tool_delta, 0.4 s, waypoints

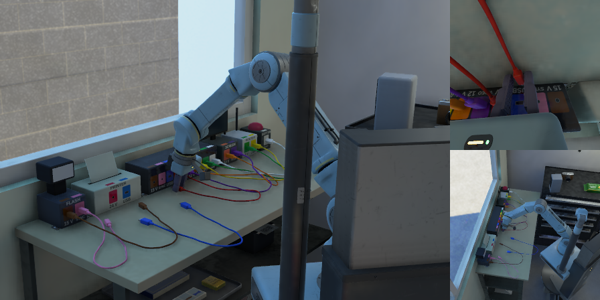R -132 637 1696, -22 97 13, -48 0 -88, 19. Base. Camera 651, 0 29 96, 100 -1 0

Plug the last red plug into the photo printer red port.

R502499500500500500481 B500500500
